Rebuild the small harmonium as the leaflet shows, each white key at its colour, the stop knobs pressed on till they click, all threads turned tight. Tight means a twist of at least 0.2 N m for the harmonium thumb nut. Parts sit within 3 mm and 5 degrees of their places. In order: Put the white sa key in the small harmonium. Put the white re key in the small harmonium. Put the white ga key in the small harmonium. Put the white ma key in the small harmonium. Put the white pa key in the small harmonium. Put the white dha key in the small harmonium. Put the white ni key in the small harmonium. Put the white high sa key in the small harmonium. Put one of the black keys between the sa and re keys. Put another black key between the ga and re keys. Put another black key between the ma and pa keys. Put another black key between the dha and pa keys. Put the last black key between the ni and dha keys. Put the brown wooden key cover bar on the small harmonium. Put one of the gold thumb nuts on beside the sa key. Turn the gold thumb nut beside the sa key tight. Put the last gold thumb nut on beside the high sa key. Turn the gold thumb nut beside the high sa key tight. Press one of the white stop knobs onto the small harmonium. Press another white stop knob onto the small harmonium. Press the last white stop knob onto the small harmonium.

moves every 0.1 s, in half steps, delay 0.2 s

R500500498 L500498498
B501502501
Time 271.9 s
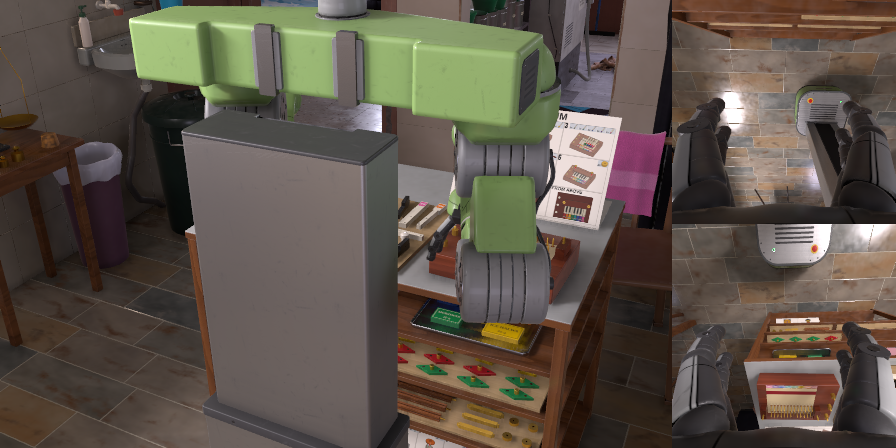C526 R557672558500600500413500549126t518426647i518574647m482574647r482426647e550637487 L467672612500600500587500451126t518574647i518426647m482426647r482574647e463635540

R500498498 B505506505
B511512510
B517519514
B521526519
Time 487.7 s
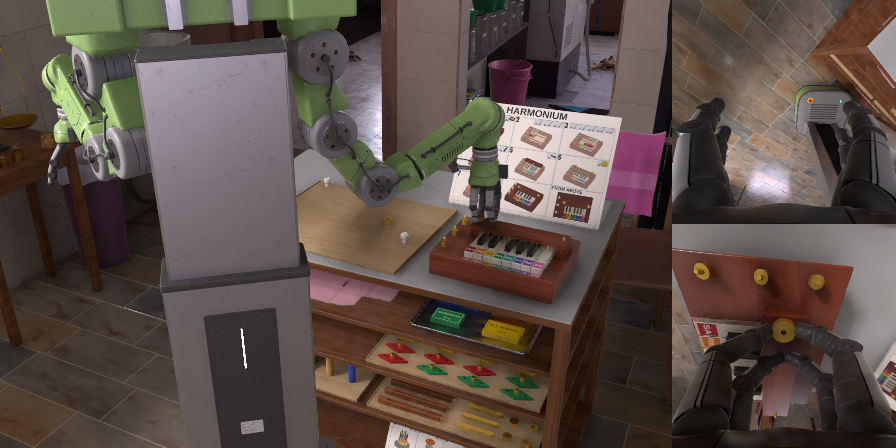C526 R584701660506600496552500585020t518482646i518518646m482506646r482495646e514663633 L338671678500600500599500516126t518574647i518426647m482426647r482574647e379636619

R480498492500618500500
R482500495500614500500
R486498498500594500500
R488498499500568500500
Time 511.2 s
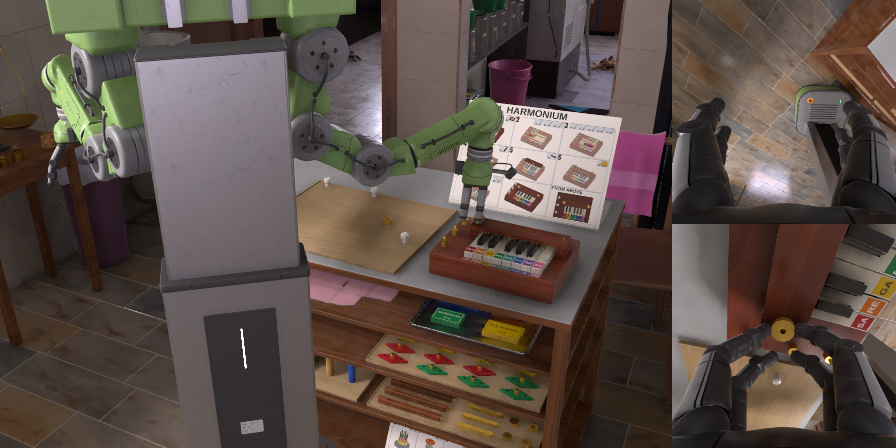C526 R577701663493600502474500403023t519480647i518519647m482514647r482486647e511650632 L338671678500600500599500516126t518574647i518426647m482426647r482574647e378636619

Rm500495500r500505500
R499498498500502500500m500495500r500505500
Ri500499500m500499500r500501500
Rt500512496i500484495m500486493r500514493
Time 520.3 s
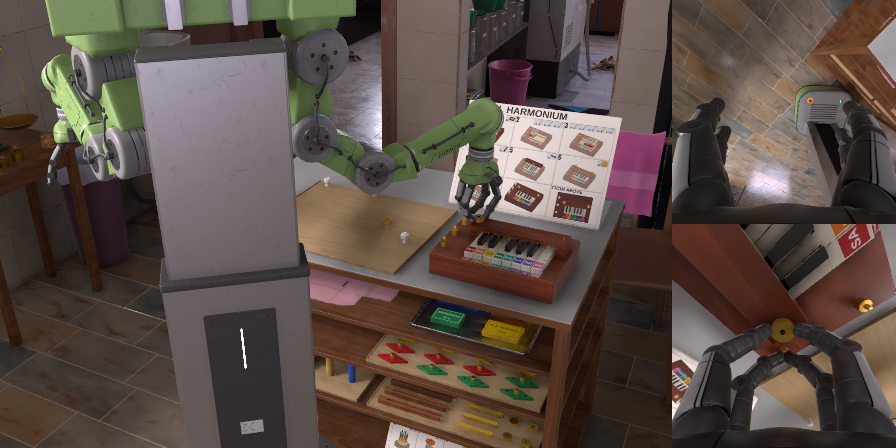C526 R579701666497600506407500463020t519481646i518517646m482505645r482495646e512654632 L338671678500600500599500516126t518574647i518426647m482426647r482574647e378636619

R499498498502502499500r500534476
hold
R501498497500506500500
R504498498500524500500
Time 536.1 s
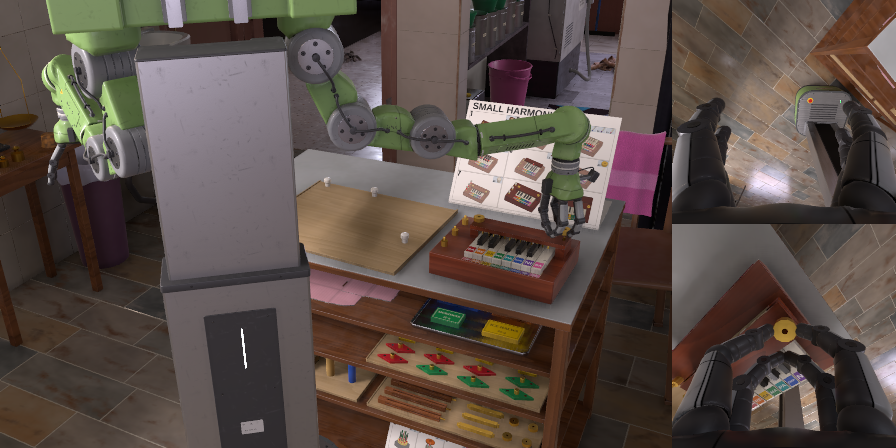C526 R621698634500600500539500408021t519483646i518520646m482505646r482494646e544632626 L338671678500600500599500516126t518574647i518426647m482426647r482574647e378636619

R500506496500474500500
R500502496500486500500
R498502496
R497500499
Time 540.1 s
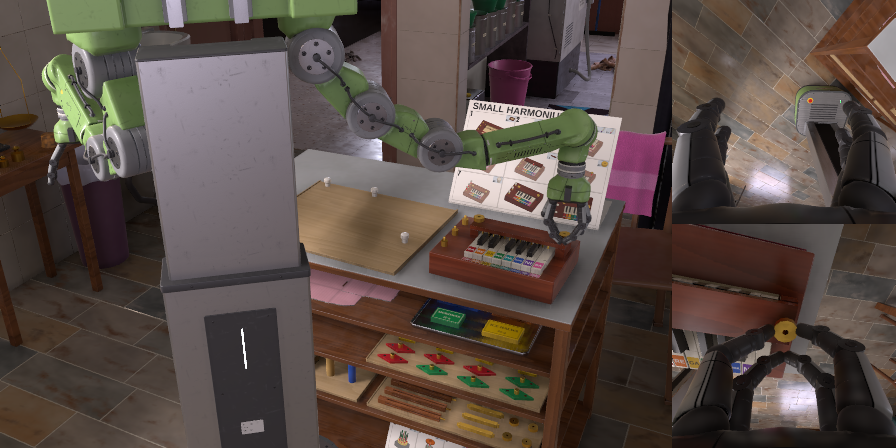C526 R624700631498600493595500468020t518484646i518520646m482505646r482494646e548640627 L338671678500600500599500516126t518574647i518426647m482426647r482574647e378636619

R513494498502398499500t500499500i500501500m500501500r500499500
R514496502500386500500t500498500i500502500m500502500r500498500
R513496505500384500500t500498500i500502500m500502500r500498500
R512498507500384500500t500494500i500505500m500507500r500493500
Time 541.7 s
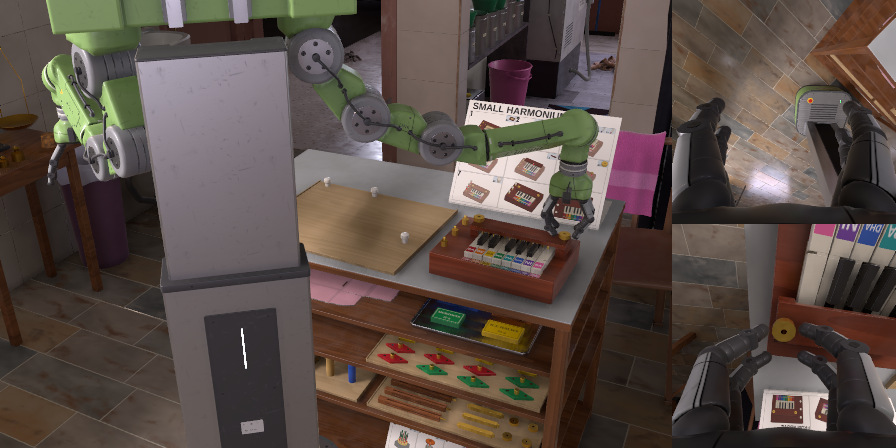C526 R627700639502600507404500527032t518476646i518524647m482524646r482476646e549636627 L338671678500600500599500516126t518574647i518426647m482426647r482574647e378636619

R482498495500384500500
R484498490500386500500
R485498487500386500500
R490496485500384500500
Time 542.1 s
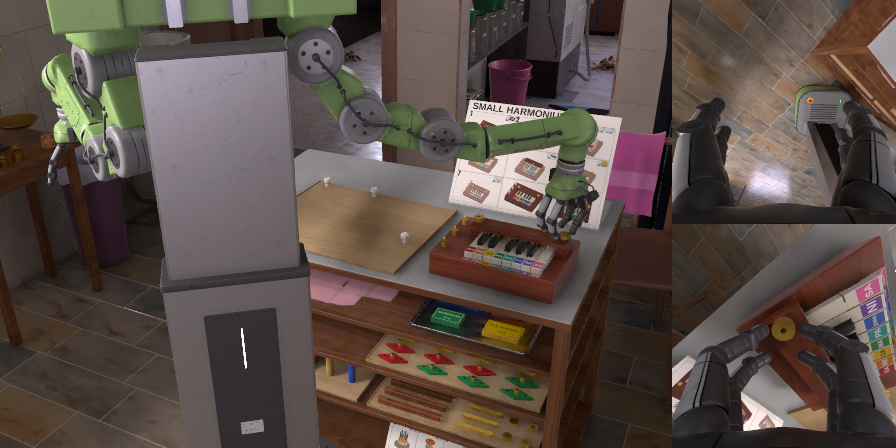C526 R623700639497600506411500454032t518476646i518524647m482524646r482476646e549634627 L338671678500600500599500516126t518574647i518426647m482426647r482574647e378636619

R492498484500384500500
R496498482500384500500
R496500482501388502500
R500498487501408502500
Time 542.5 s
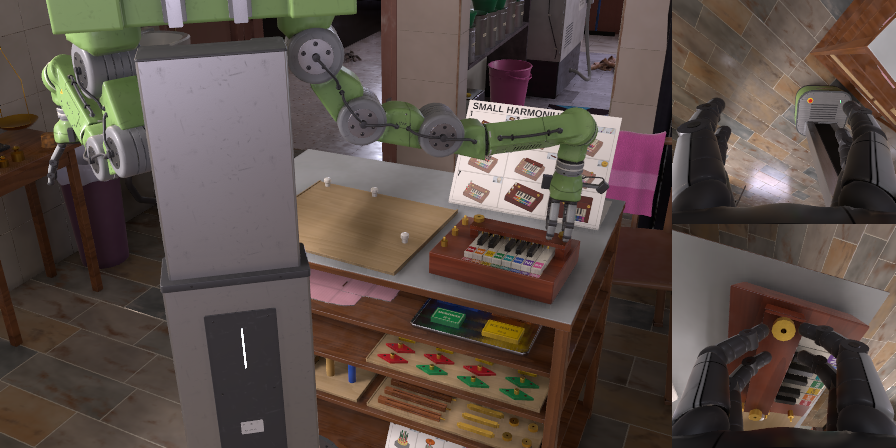C526 R621700635493600501487500401032t518476646i518524647m482524646r482476646e549632627 L338671678500600500599500516126t518574647i518426647m482426647r482574647e378636619

R502500490500434500500
R501498493499464498500
hold
R497498499500498500500
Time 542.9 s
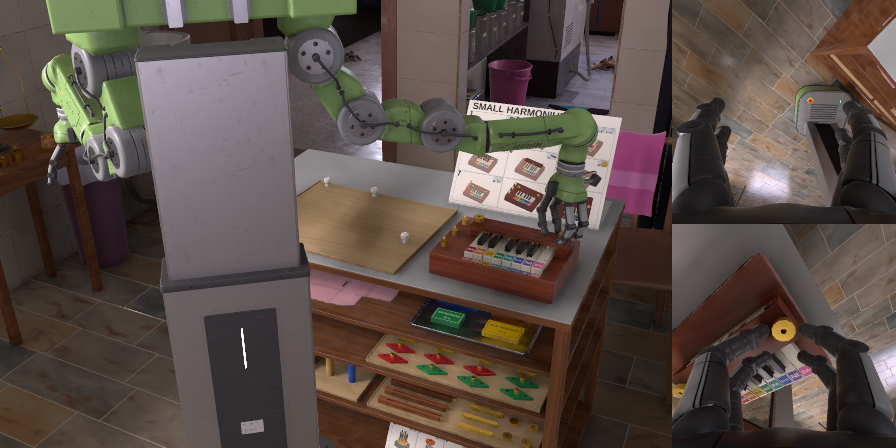C526 R622700633494600497545500411032t518476646i518524647m482524646r482476646e549629627 L338671678500600500599500516126t518574647i518426647m482426647r482574647e378636619

hold
Rt500502500i500497500m500497500r500502500
Rt500505500i500495500m500495500r500505500
R499498498500502500500i500495500
Rt500504500i500495500m500495500r500505500
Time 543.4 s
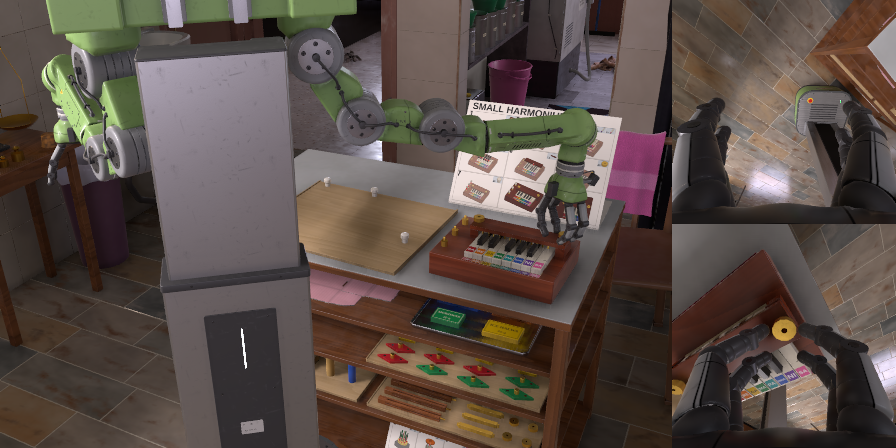C526 R621700633494600496548500412031t518477646i518524647m482524646r482477646e549629627 L338671678500600500599500516126t518574647i518426647m482426647r482574647e378636619

R497498499500506500500t500502499i500495499m500496499r500504499
R496498502502524499500t500509497i500486495m500487496r500512496
R496498506502550499500t500515494i500478490m500480491r500520491
R496498511500580500500
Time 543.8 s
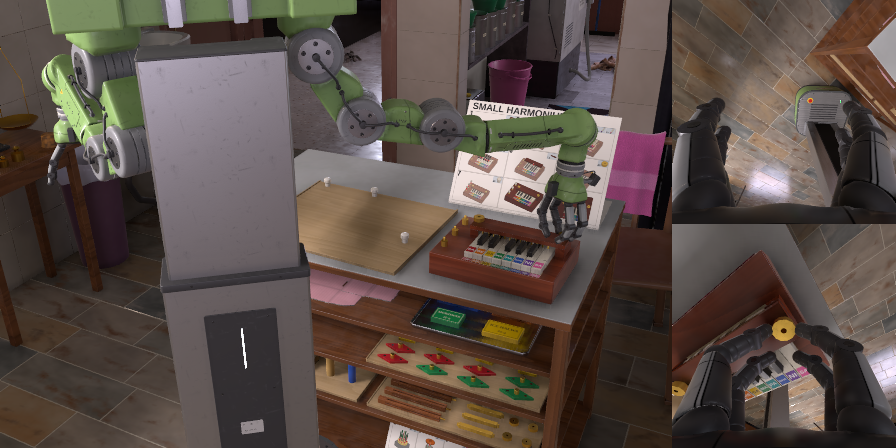C526 R621700633493600497544500410023t518481646i518520647m482517646r482483646e549629627 L338671678500600500599500516126t518574647i518426647m482426647r482574647e378636619

R498496514500602500500t500515495i500479492m500490496r500510496
R501496515500612500500t500512496i500482494m500496499r500504499e500504500 Le500502500
R502496514500616500500t500511497i500484495m500497500r500503500e500506500
R506498513500616500500t500509497i500486495m500499500r500501500e500510500
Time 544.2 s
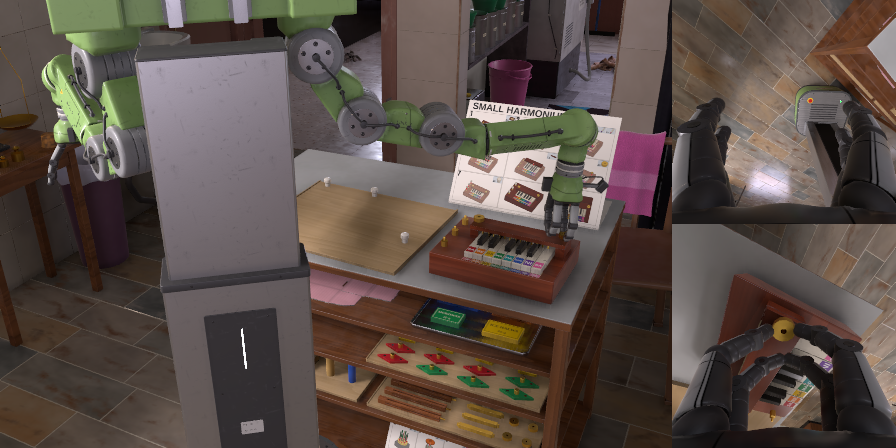C526 R621700636493600501483500401020t518482646i518518646m482506642r482494642e549631627 L338671678500600500599500516126t518574647i518426647m482426647r482574647e378636619

R510498511500616500500t500507497i500489496m500502501r500498501
R512498506500616500500t500505498i500492497m500504501r500496501
R513498505500616500500t500504499i500494498m500506502r500494502
R514498502499616498500t500504499i500495499r500494502
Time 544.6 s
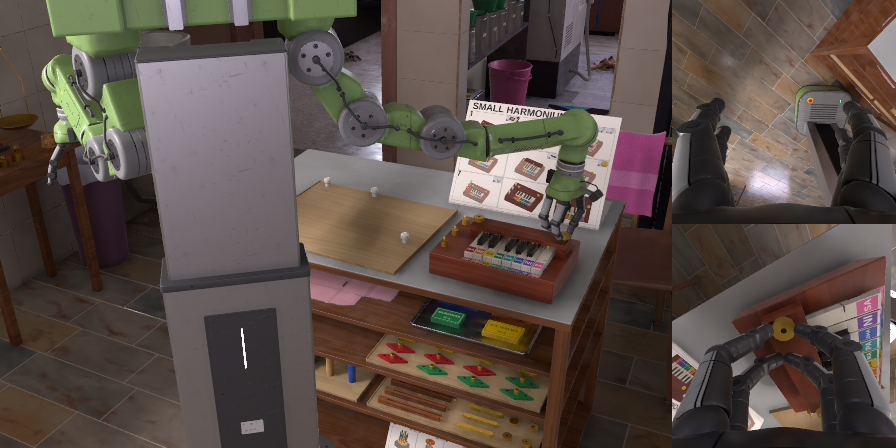C526 R623700639496600506414500448021t518482647i518518647m482507643r482492643e549633627 L338671678500600500599500516126t518574647i518426647m482426647r482574647e378637619

R514498498499616498500i500494498r500497501
R513498494500616500500t500505498i500493498m500501500
R511498490500616500500r500501500
R510498489500616500500t500506498i500493498m500499500
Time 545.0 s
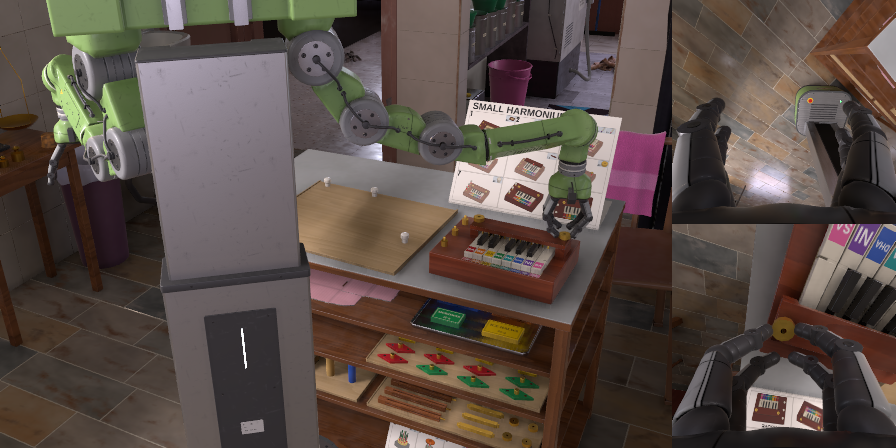C526 R627700639502600506405500531022t518481647i518519647m482512645r482487645e549636627 L338671678500600500599500516126t518574647i518426647m482426647r482574647e378637619

R507498486500616500500t500507497i500491497m500497499r500503499
R504498485500616500500t501508498i500490497r500503499
R501498484500616500500t501507498
R497498484500616500500i499491497
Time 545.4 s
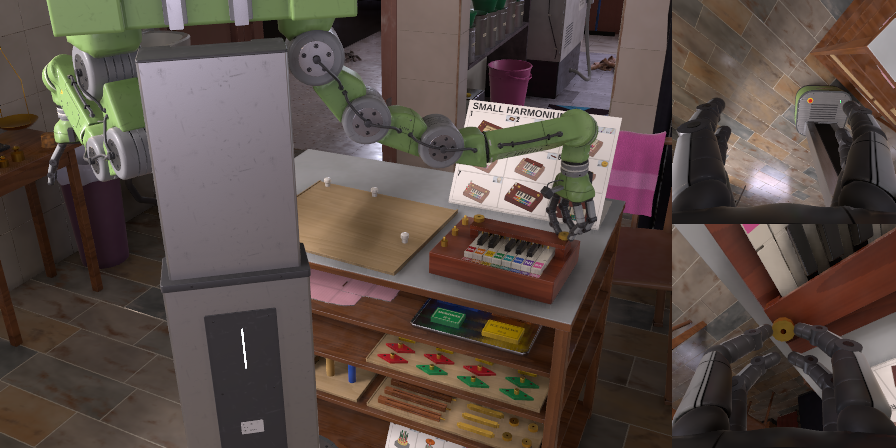C526 R629700637506600503451500587021t518481647i518519647m482512644r482488645e549638627 L338671678500600500599500516126t518574647i518426647m482426647r482574647e378637619

R494498483500616500500i499492497r500499500
R490498485500614500500t500506498i499493498m500502501
R489498485500616500500t500505498i499494498r500498501
R485498487500616500500m500503501r500498501
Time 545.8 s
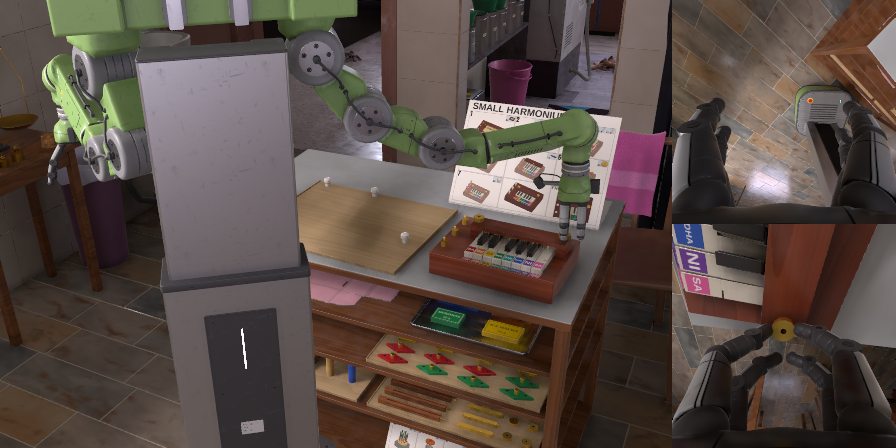C526 R629700633506600497544500590021t519481647i518519647m482510644r482490644e549639627 L338671678500600500599500516126t518574647i518426647m482426647r482574647e378637619

R482498491500616500500r500498501
R482498495500616500500i499493498
R483498497500612500500i499491498m500499500r500501500
R485498501500592500500t500506498i499490497m500498499r500502499
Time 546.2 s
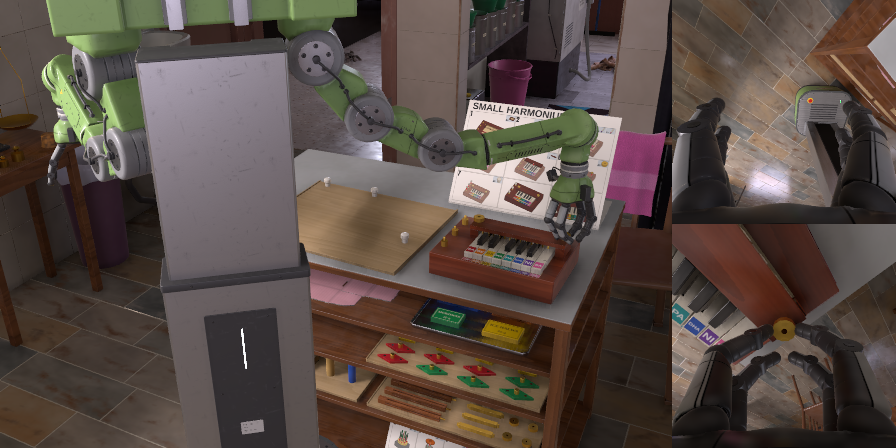C526 R627700631502600493593500536022t518482646i518519647m482512645r482488645e549640627 L338671678500600500599500516126t518574647i518426647m482426647r482574647e378637619

R489498501500566500500i499490497m500497499r500503499
R494498501500536500500i499490497r500502499
Ri499491497m500499500
R497498499
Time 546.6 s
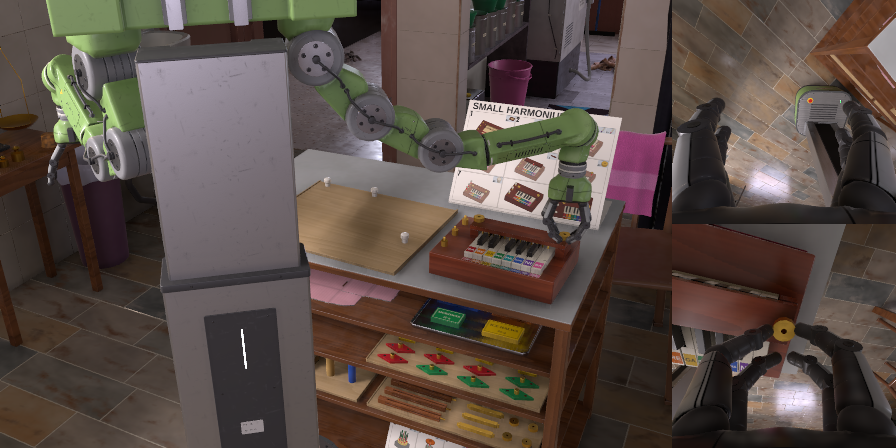C526 R624700631498600493595500470021t518482646i518519647m482511644r482489644e549640627 L338671678500600500599500516126t518574647i518426647m482426647r482574647e378637619

Ri499492497m500501500r500499500
R499498498500496500500t500504499i499494498
R501498497500476500500t500501499i500498499
R504498498500450500500t500499500i500501500
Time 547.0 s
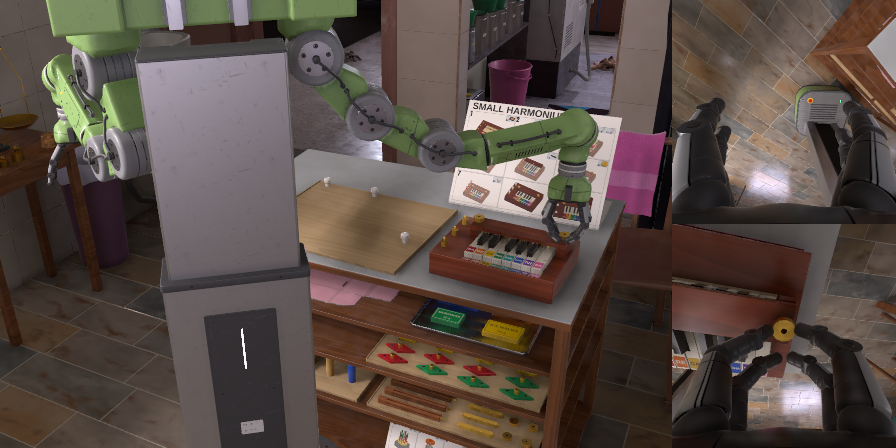C526 R624700631497600493594500465021t518482646i518519647m482510644r482490644e549640627 L338671678500600500599500516126t518574647i518426647m482426647r482574647e378637619

R508496498500420500500t500499500i500501500m500501500r500499500
R513496500500398500500t500498500i500502500m500502500r500498500
R514496502500388500500t500497500i500502500m500503500r500497500
R513498505500384500500t500495500i500504500m500507501r500493501
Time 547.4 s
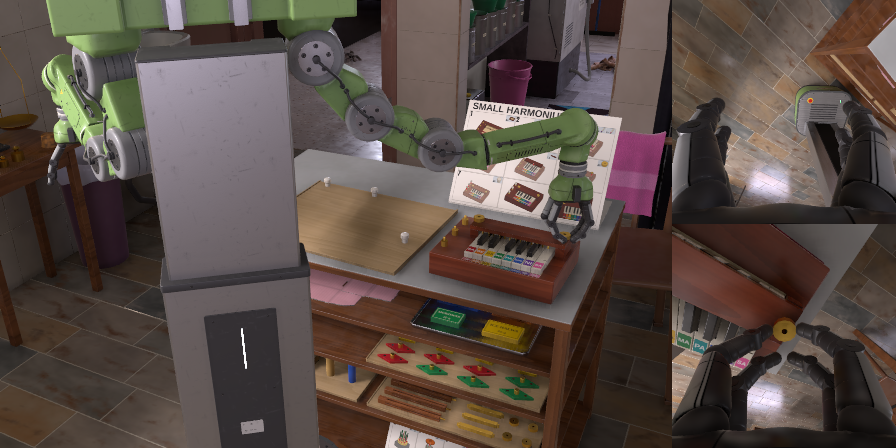C526 R626700631500600493600500509025t518481646i518521647m482511644r482489644e549640627 L338671678500600500599500516126t518574647i518426647m482426647r482574647e378637619

R511498508502384499500i500503500m500509502r500491502
R508498512502386499500t500498500i500501500m500509502r500491502
R504498514500386500500
R504498514500384500500m500504501r500496501
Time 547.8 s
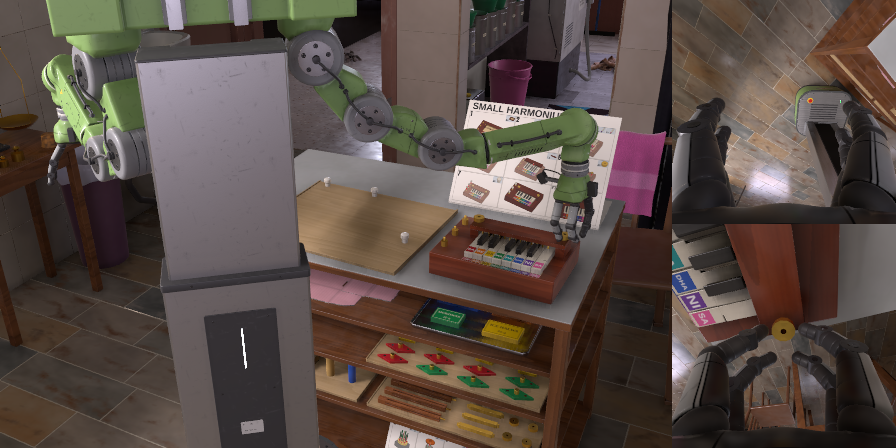C526 R629700632505600495567500574032t518476646i518524647m482517645r482483645e549639627 L338671678500600500599500516126t518574647i518426647m482426647r482574647e378637619

R500498513500384500500
R495496513500384500500
R491498513500384500500
R489498514502384499500
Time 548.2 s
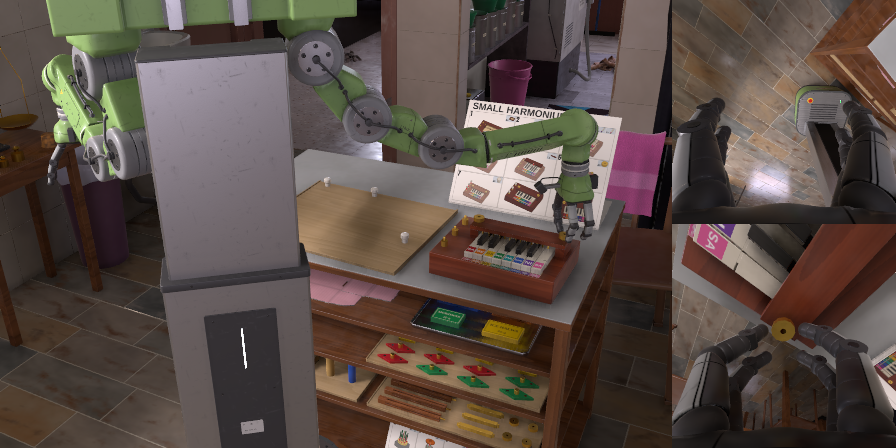C526 R630700636506600501478500598032t518476646i518524647m482523646r482477646e549638627 L338671678500600500599500516126t518574647i518426647m482426647r482574647e378637619

R486500509502384499500
R486498507500386500500
R484498503500386500500
R483498501500384500500
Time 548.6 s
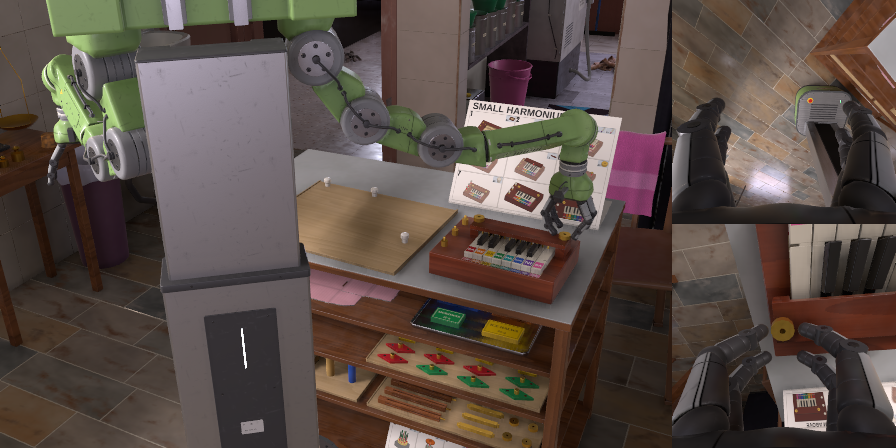C526 R627700639503600506412500548032t518476646i518524647m482523646r482477646e548638627 L338671678500600500599500516126t518574647i518426647m482426647r482574647e378637619

R482498495500384500500
R481498493500384500500
R482498491500384500500
R486498489500386500500
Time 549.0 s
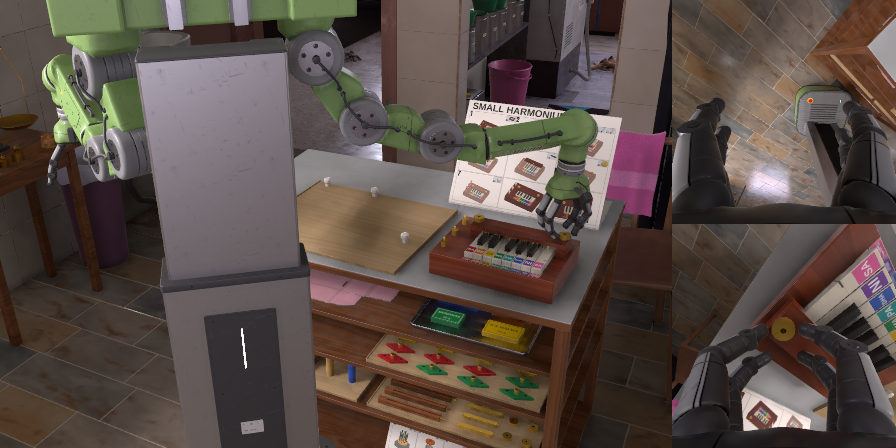C526 R624700639497600506406500465032t518476646i518524647m482523646r482477646e549635627 L338671678500600500599500516126t518574647i518426647m482426647r482574647e378637619

R489498485500386500500
R492498484500384500500
R496498482500384500500
R499498483500388500500
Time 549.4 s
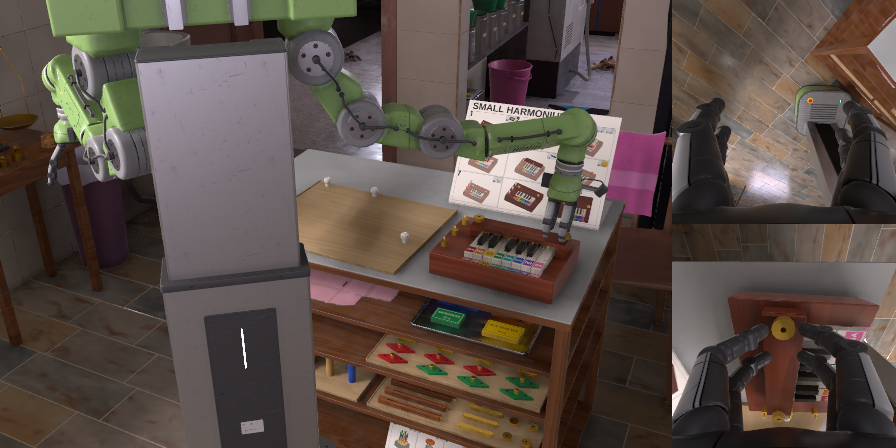C526 R621700637494600503454500411032t518476646i518524647m482523646r482477646e549633627 L338671678500600500599500516126t518574647i518426647m482426647r482574647e378637619

R500500487500408500500e504476500 Le500502500
R502500490500434500500
R501498493500464500500
hold
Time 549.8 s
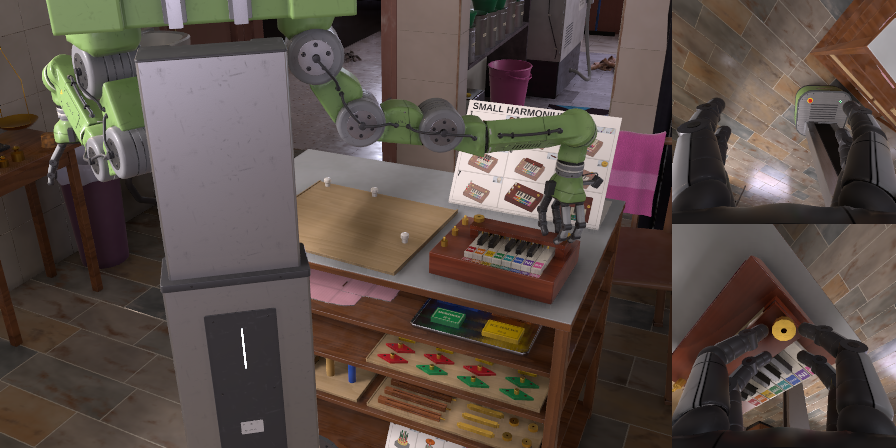C526 R621700633494600497537500407032t518476646i518524647m482523646r482477646e549629627 L338671678500600500599500515126t518574647i518426647m482426647r482574647e378637619

hold
hold
Rt500505500i500494499m500495500r500505500
R498496501
R498496501500502500500t500505500i500494500
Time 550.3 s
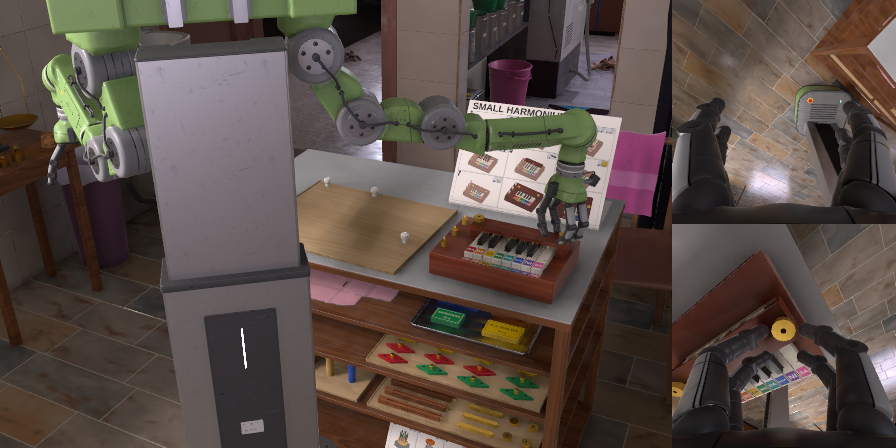C526 R621700633494600497546500411032t518476646i518524647m482523646r482477646e549628627 L338671678500600500599500516126t518574647i518426647m482426647r482574647e378637619

R497498499500506500500t500501500i500499500m500499500r500501500
R496498502500524500500t500505498i500491497m500492497r500508497
R496498506500548500500t500512495i500481492m500483493r500517493
R496498511502580499500t500516493i500476489m500478490r500522490
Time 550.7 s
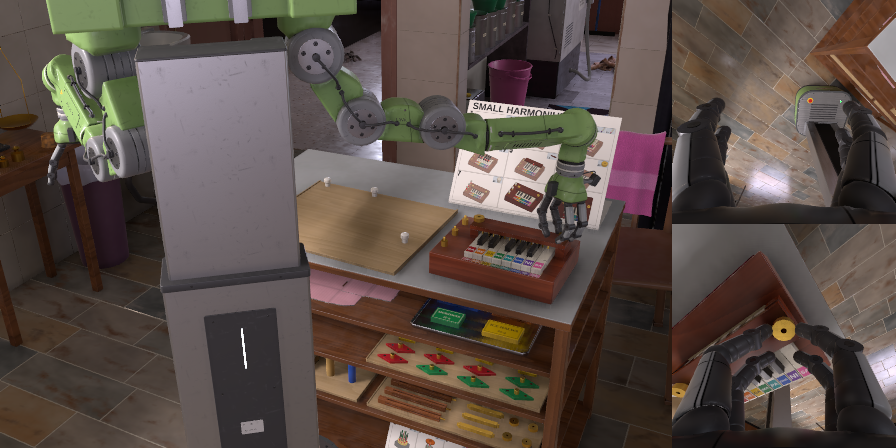C526 R621700633494600497542500409024t518480647i518520647m482519646r482481646e549628627 L338671678500600500599500516126t518574647i518426647m482426647r482574647e378637619

R498498514502602499500t500514494i500478490m500485493r500515493 Le501494497
R500498513500612500500t500514495i500477491m500492497r500509497
R502496514500614500500t500513495i500479492m500493498r500507498
R506498513500616500500t500512496i500481493m500494499r500506499
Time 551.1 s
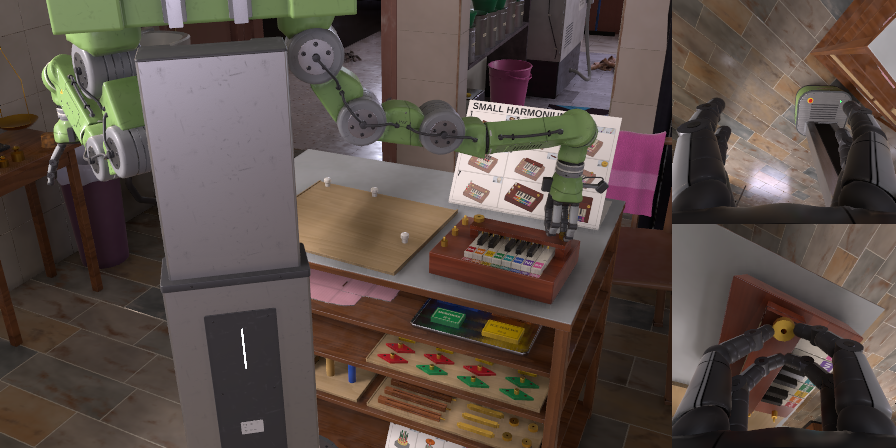C526 R621700636493600501482500402020t518482645i518518646m482506641r482494641e549630627 L338671678500600500599500516126t518574647i518426647m482426647r482574647e378636619

R510498511500616500500i500482493m500495498r500504498
R511498508500614500500t501510497i500484495m500497499r500503499
R512498506499614498500t501509497i500486495m500499499r500501499
R514498502500616500500t500508497i500488496m500501500r500499500
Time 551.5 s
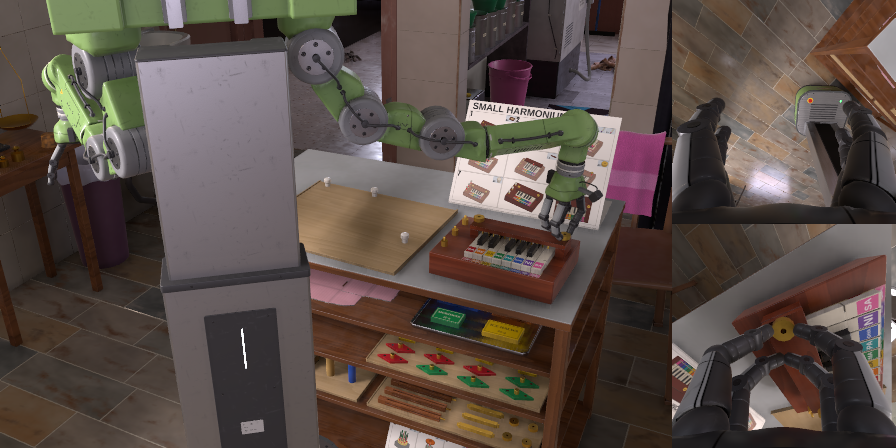C526 R623700638495600506420500441020t518482646i518518646m482506642r482494642e549633627 L338671678500600500599500516126t518574647i518426647m482426647r482574647e378636619

R514498498500616500500t500507498i500490497m500502501r500498501
R513498494500616500500t500506498i500491497m500502501r500498501
R512498492500614500500m500502501r500498501
R510498489500614500500
